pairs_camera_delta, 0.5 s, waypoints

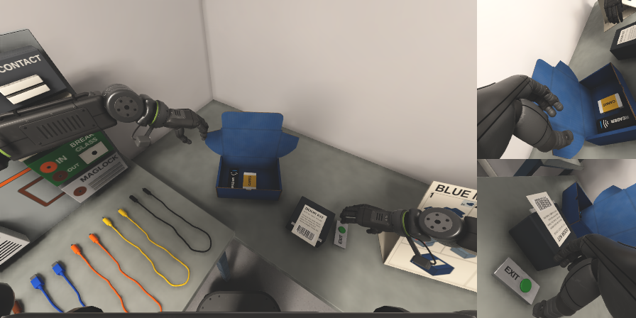R 365 207 569, 9 48 87, -89 -35 28, 62, tips 12 2 105, 18 77 105, 3 77 105, -10 77 102, -23 78 91. L -125 -60 538, 13 47 87, -93 36 -6, 29, tips 12 -18 104, 18 -60 105, 3 -60 105, -11 -61 102, -23 -63 92. Base. Head 0 50. Camera 667, 0 -64 -77

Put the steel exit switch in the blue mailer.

R: position x=+0 y=+54 z=+62 rotation rx=-0.6 ry=+0.4 rz=-0.3 grip=+1 thumb thumb_x=+0 thumb_y=-1 thumb_z=+0 index index_x=+0 index_y=+0 index_z=+0 middle middle_x=+0 middle_y=+0 middle_z=+0 ring ring_x=+0 ring_y=+0 ring_z=+0 little little_x=+0 little_y=+0 little_z=+0 | L: position x=+0 y=+0 z=+0 grip=+1 thumb thumb_x=+0 thumb_y=+0 thumb_z=+0 index index_x=+0 index_y=-1 index_z=+0 middle middle_x=+0 middle_y=+0 middle_z=+0 ring ring_x=+0 ring_y=+0 ring_z=+0 little little_x=+0 little_y=+0 little_z=+0 | base forward=+0 left=+0 turn_left=+0.0
